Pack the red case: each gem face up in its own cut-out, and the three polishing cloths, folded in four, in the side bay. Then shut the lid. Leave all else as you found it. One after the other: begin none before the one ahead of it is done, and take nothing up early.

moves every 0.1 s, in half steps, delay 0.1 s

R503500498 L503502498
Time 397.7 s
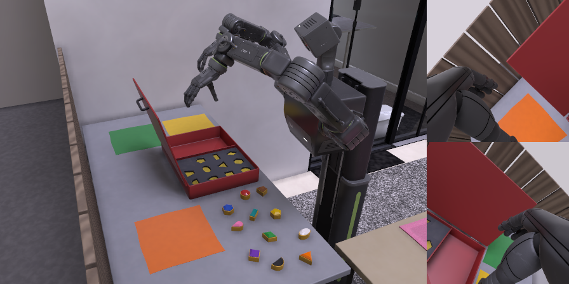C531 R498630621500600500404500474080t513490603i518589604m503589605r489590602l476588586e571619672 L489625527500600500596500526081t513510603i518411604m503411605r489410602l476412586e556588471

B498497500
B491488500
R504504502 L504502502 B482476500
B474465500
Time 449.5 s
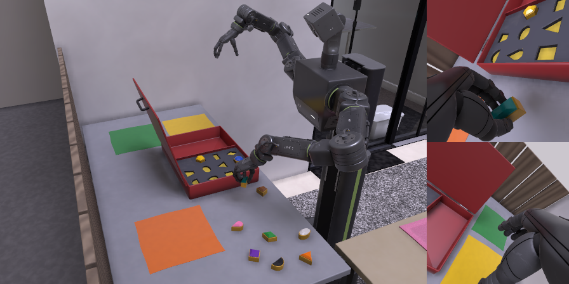C531 R516629667500600500404500474080t513490603i518589604m503589605r489590602l476588586e588620718 L526710533501600500597499475015t513477604i520449605m505449605r492466548l482466543e596643471

L454474626501456502500e361506585
L452480627500454503500e360504600
L453486629500454503500e360484620
L453494629498454501500e368462637
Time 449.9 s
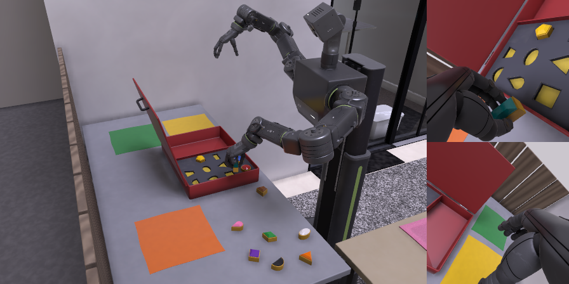C531 R515629667500600500404500474080t513490603i518589604m503589605r489590602l476588586e588620718 L517705554501600500600499501015t513477604i520449605m505449605r492466548l482466543e571644486

L453500629500456500500e377442657
L455508628498458501500e394434670
L454514626500460503500e414434677
L455520625500464503500e433456679
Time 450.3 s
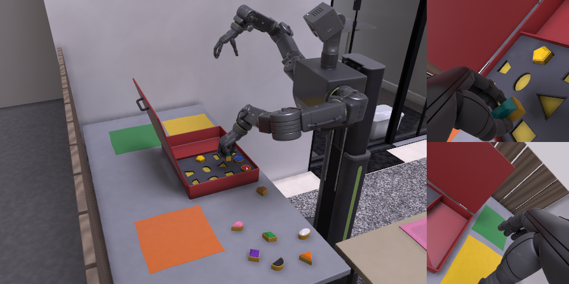C531 R515630667500600500404500474080t513490603i518589604m503589605r489590602l476588586e588620718 L510706574501600500597499524015t513477604i520449605m505449605r492466548l482466543e553636511

L456530622500470503500e450508658
L458544615500478503500e464562630
L464560603501486502500e480602604
L473570577e493608572
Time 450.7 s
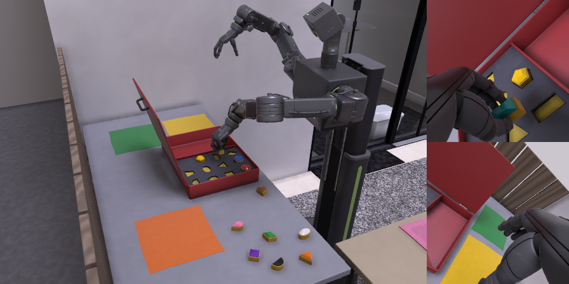C531 R515630667500600500404500474080t513490603i518589604m503589605r489590602l476588586e588620718 L503711592501600499593500537015t513477604i520449605m505449605r492466548l482466543e546640533

L484570552e501596549
L492554526e505566524
hold
hold
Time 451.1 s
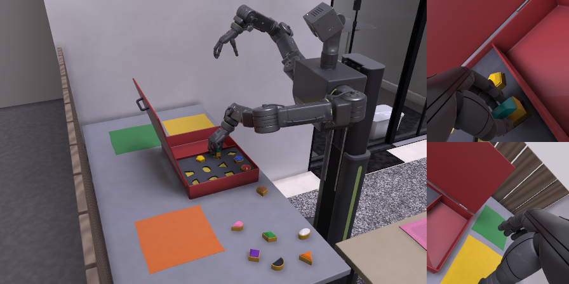C531 R515630667500600500404500474080t513490603i518589604m503589605r489590602l476588586e588620718 L500720598501600500592500538015t513477604i520449605m505449605r492466548l482466543e546652539

hold
hold
hold
Li498509497m500506498r500499499l500499499
hold
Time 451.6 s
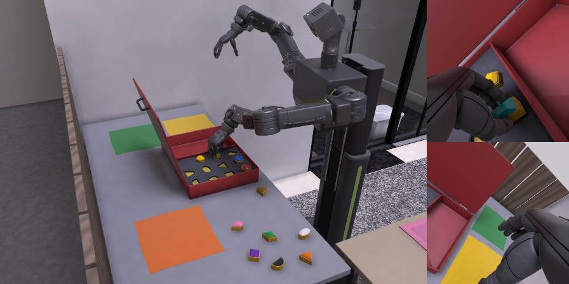C531 R515630667500600500404500474080t513490603i518589604m503589605r489590602l476588586e588620718 L500721598500600500592500538015t513477604i520449605m505449605r492466548l482466543e546653539

L503500498
L505500496
hold
hold
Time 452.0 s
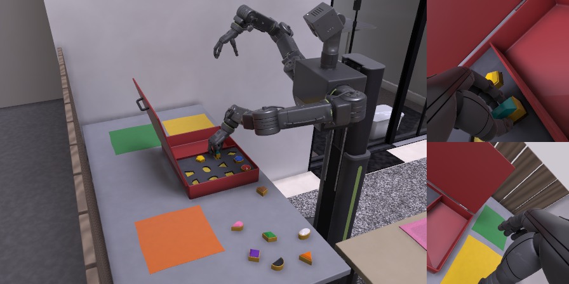C531 R515630667500600500404500474080t513490603i518589604m503589605r489590602l476588586e588620718 L500721598500600500592500538015t513477604i520449605m505449605r492465547l482465542e546653539

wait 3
L500502497
L498506497
L499508496
L500510497
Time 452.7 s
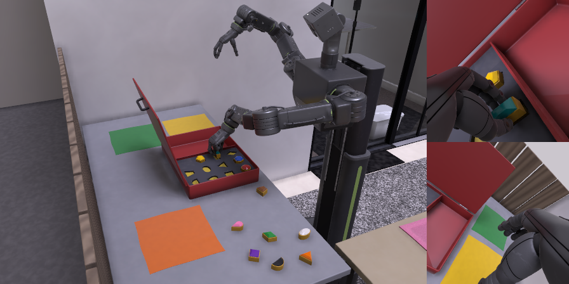C531 R515630667500600500404500474080t513490603i518589604m503589605r489590602l476588586e588620718 L500721598500600500592500538015t513477604i520449605m505449605r492465547l482465542e547653539

L502510499
L502510499
L502510499e501510502
Le502512499
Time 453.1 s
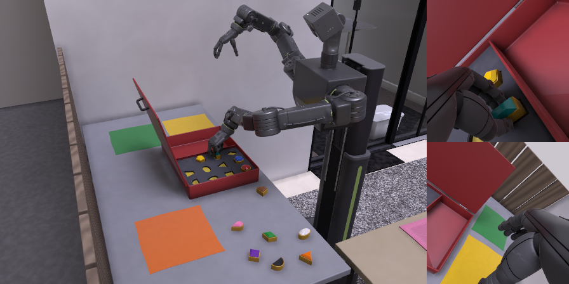C531 R515630667500600500404500474080t513490603i518589604m503589605r489590602l476588586e588620718 L500722598500600500592500538015t513477604i520449605m505449605r492465547l482465542e547654539

hold
hold
hold
hold
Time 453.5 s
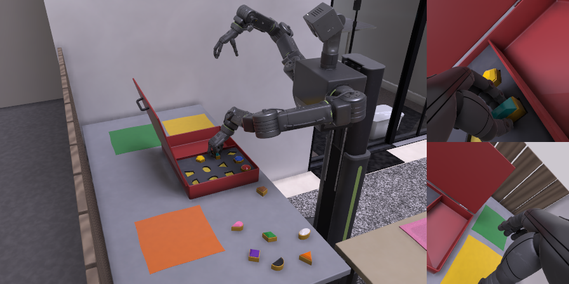C531 R515630667500600500404500474080t513490603i518589604m503589605r489590602l476588586e588620718 L500723598500600500592500538015t513477604i520449605m505449605r492465547l482465542e547655539

Lt501492498i499504499m500503499
Lt499500500i500501500m500501500
Lt500501500i500499500m500499500
Lt500501500i500499500m500498500
L502498499t500501500i500498500m500497500
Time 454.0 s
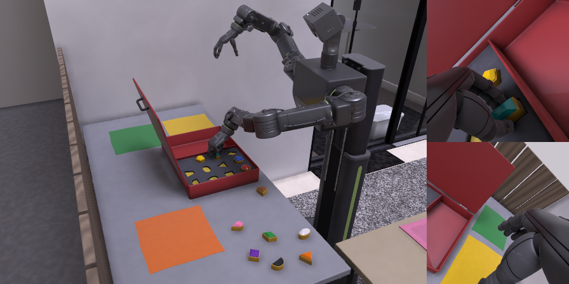C531 R515630667500600500404500474080t513490603i518589604m503589605r489590602l476588586e588620718 L500723598500600500592500538018t512479605i520448606m505448606r492465547l482465542e547656539

Lt500502500i500497500m500497500
Lt500505500i500492500m500494500r500501503l500501503
Lt500503500i500493500
Lt500501500r500501506l500502505
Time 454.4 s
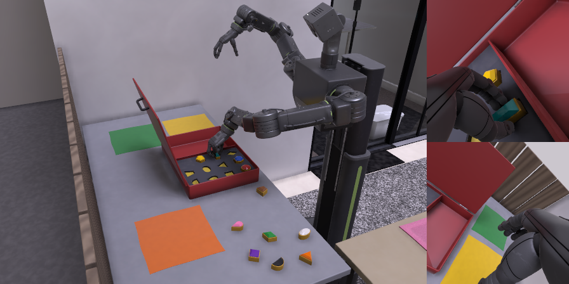C531 R515630667500600500404500474080t513490603i518589604m503589605r489590602l476588586e588620718 L500723598500600500592500538027t512482604i520442606m505442606r492466549l482466544e547655539

L503498498t500499500l500500503
L504480492r500501503l500500502e497474492
L507458482r500500503l501501503e494450485
L510438460l501501502e496430458
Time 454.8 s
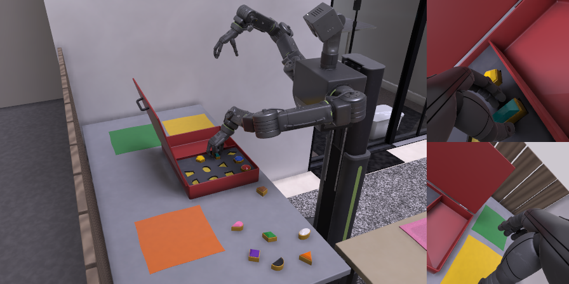C531 R515630667500600500404500474080t513490603i518589604m503589605r489590602l476588586e588620718 L500722598500600500592500538029t512482604i520440606m505440606r492467553l482466548e547655538

L516430434e499412438
L520434409500502500500e509396424
L524444388499506498500e520402403
L525456379499516498500e533420389
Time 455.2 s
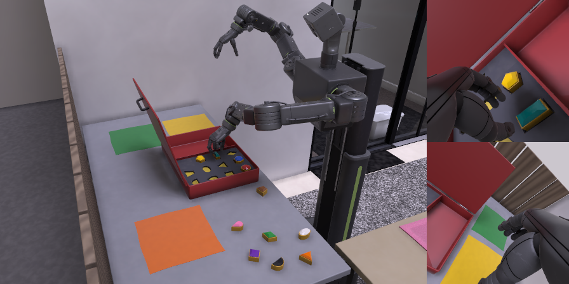C531 R515630667500600500404500474080t513490603i518589604m503589605r489590602l476588586e588620718 L502711588499600500593501538029t512482604i520439606m505440606r492466556l482467550e547639527

L527466375499528498500e546440374
L527476381499540498500
L526484387500546497500t500502500i500498500m500497500
L523490396500548497500t500508500i500493500m500492500
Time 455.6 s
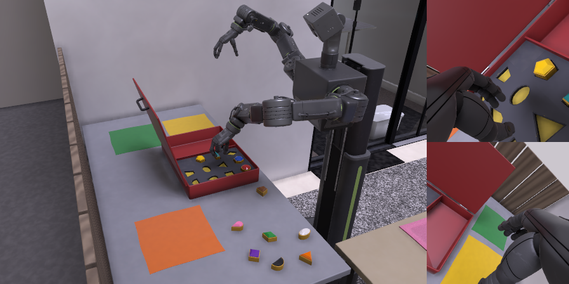C531 R515630667500600500404500474080t513490603i518589604m503589605r489590602l476588586e588620718 L505706570500600500597501524029t512482604i520439606m505440606r492466556l482467550e555631508

L522494405500548500500e573478394
L521496410500550500500
L519498414500550500500
L518500417500550500500
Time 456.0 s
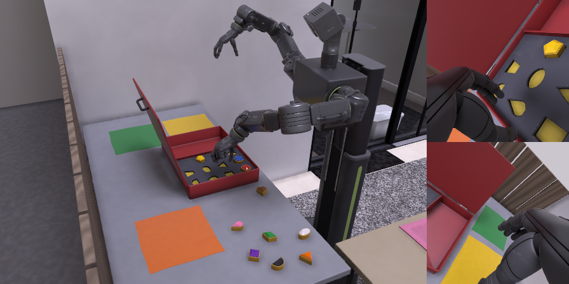C531 R515630667500600500404500474080t513490603i518589604m503589605r489590602l476588586e588620718 L508705555500600500600500498044t512489604i520433606m505433606r492466556l482467550e566628493

L520502419500548500500
L519506421500548500500e573502437
L519506421502548499500e570508443
L517508423502550499500e568512447
